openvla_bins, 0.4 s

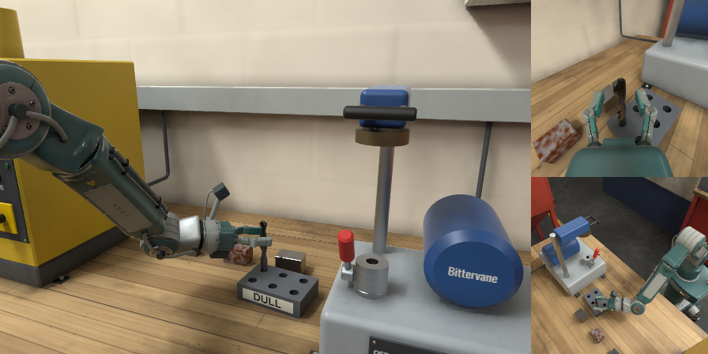R -5 119 763, 93 7 35, 33 26 -91, 44. Camera 1315, -1 -96 -27

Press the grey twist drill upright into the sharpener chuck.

127 128 129 129 128 129 14
